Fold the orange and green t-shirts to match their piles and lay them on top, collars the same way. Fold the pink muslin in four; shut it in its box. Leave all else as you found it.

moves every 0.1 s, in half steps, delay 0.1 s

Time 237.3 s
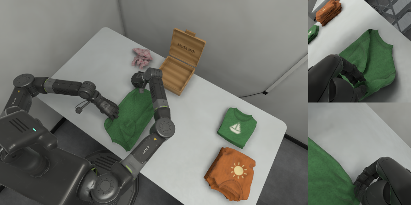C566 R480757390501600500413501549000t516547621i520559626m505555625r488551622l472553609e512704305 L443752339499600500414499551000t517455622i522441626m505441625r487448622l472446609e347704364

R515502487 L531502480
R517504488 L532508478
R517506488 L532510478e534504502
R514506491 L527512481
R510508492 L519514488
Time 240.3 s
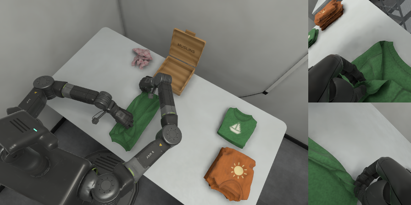C566 R490759384500600500413500549000t516547621i520559626m505555625r488551622l472553609e518706299 L462756329500600500414500551000t517456622i522441626m505441625r487447622l472445609e367708363

R503498495t499488503m499504500r500508500l500507500 L503496497t498510502i499499499m500499500r500492500l501494500
R510498494t499481503i500506499m500509500r500508499l500509500e505494497 L508496492t498517503i499493500m500493500r500492500l500493500
R512498491500500502500t499489502i500503500m500503500r500502500l501504500 L513496489t499512502i500496500m499498500r500497500
R514496491t500491501i500507500m500506500r500507500l500508500 L517496489t500510501i500493500m500494500r500493500l500492500
R513496489t500494500i500506500m500506500r500508501l500508500 L517496489t500506500i500494500m500494500r500492500l500492500
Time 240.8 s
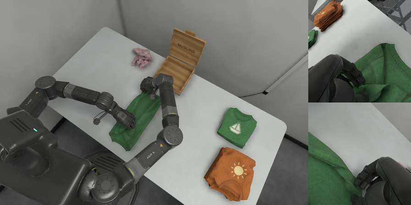C566 R493759383499600500413500549018t515530624i521563625m504563625r488562621l473564609e520705297 L464756327500600500414500551020t515471624i521436625m504436625r487437622l472435609e370708362

R517496488t500495500r500507500 L517494489l500493500
R520496486l500503500 L517492488r500497500
R520494486 L519492488
R520492486t500499500i500501500m500501500r500502500l500501500 L517492488t500501500i500499500m500499500r500499500l500499500
R517480488t500499500 L512482492e514486501
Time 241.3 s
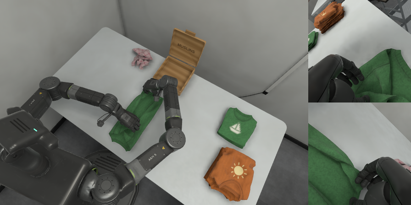C566 R498759379499600500413500549028t515525624i521569625m504569625r488569621l473571609e523705294 L470755324500600500414500551030t515476624i521431625m504430625r487430622l472428609e376707361

R512468491t500498500i500502500m500502500r500502500l500502500 L505468495t500502500i500498500m500499500r500498500l500498500
R512458492l500502500 L501462496m500499500r500499500
R512458491t500497500i500502500m500502500r500502500l500503500 L499462496t500502500i500498500m500498500r500499500l500498500
R510458490l500502500 L501462496i500499500r500499500
R511462486500502500500i500502500m500501500 L498464502i500499500
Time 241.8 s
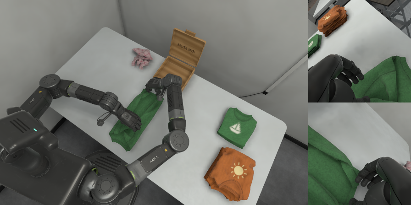C566 R502749377499600500413500549034t515522624i521571625m504571625r487572622l473574609e526702292 L471746323500600500414500551035t515478624i521428625m504428625r487428622l472426609e378702362

R517466463500512500500r500501500e533482456 L476472517500496500500r500499500
R521468435500522500500t500499500m500501500r500501500l500501500 L449478535500490500500t500501500i500499500m500499500r500499500l500499500
R523470417500528498500 L434482545500488500500
R521472417500528500500t500499500i500501500m500501500r500501500l500501500 L432482546500488500500t500502500i500499500r500499500
R523472419500528500500l500501500 L434484546498488500500
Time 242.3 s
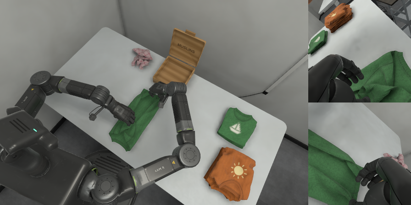C566 R508742361500600500423500564036t515521624i521573625m504573625r487573622l473575609e537698272 L459741332500600500411500545037t514479624i521427625m504427625r487427622l472425609e364699365

R523472419498528502500t500499500m500501500r500501500l500501500 L436484549498488500500i500499500m500499500r500499500l500499500e425486505
R523472419498526502500 L436482547500488500500
R523470419500526500500t500498500i500501500m500501500r500501500l500501500 L434482546502488500500t501501500i500499500m500499500r500499500l500498500
R523470417500528500500m500501500 L434482546500488500500
R522474423500526500500 L439484543500490502500
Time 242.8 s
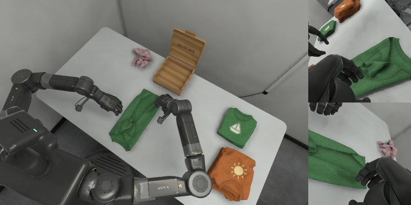C566 R514735340500600500442500581039t514520624i521574625m504574625r487574622l473576609e542691246 L443737345501600500406501534039t515480624i521426625m504426625r487426622l472423609e344697365

R513482452498516500500 L461488526500494502500
L483494511
hold
hold
hold
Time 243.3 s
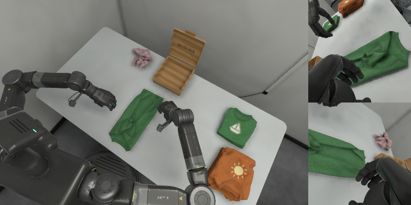C566 R516733334500600499448500585040t514519624i521574625m504574625r487575622l473577609e542689239 L438735348500600500405500532040t515481624i521426625m504426625r487425622l472423609e339696364

R459500493495490495500t501498500i500502500m500502500r500502500l500502500 L486494499500490500500l500501500
R422506490488480489500t501497500i500503500m500503500r500503500l500503500 L475490501500480500500t500499500i500501500r500501500
R402508490485476484500t500496500i500504500m500504500r500504500l500504500e502504556 L471488502500476498500m500501500
R401508492485476484500 L470488504500474498500
R404508490485476484500t500497500i500503500m500503500r500504500l500504500 L471490502500474500500
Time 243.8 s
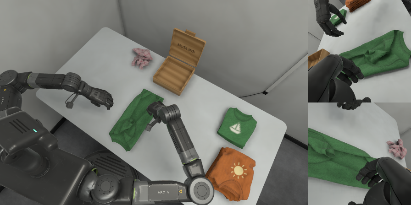C566 R499735332510599491436513576047t515516624i521578625m504578625r487578622l473580609e543690249 L433734349501600500401501516038t515480624i521427625m504427625r487426622l472424609e332695363

R402508488485476484500 L471490502500476500500i500501500l501501500
R404508488485476484500t500496500i500504500m500504500r500504500l500504500 L471490502500476500500
R402508488485476486500t500498500i500502500m500502500r500502500l500502500 L471488502500476500500r500501500
R404510488485476486500t500496500i500504500m500504500r500504500l500503500 L471488502500476500500t500499500m500501500l500501500e474484490
R408510491487478487500 L473490500502478500500
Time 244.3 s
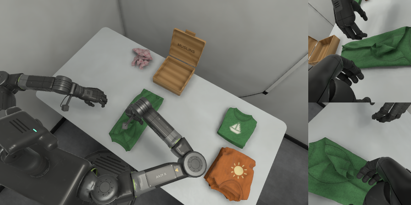C566 R475738329526595481424532557055t515512624i521582625m504582625r487583622l473585609e537693274 L426731350501600500400501494037t515480624i521428625m504427625r487427622l473425609e324692360

R423516503492486492500r500502500 L482492500502486500500
R439524517
R447528525
R453528524
R470526514e480510524
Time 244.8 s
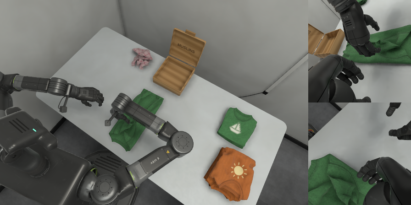C566 R459744334531593479422537551059t515510624i521584625m504584625r487585622l473587609e528698291 L424730350501600501401501488036t515479624i521428625m504428625r487427622l473425609e322691359

R491526502
R503526495
R506528493
R505528495
R505526495
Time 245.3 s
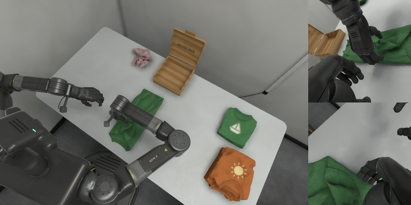C566 R458751333531593479422537551059t515510624i521584625m504584625r487585622l473587609e527701290 L423730350501600501401501488036t515479624i521428625m504428625r487427622l473425609e322691359

R510514492
R517504488
R520498484
R520498482
R520498484
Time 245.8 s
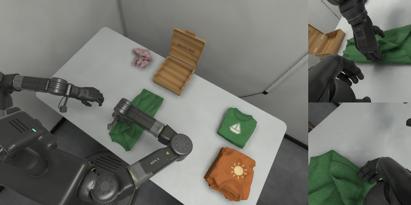C566 R462753331531593480422537551059t515510624i521584625m504584625r487585622l473587609e530701285 L424730350501600501401501488036t515479624i521428625m504428625r487427622l473425609e322691359

R520498484
R520498484
R522498485
R524498485
R524498483
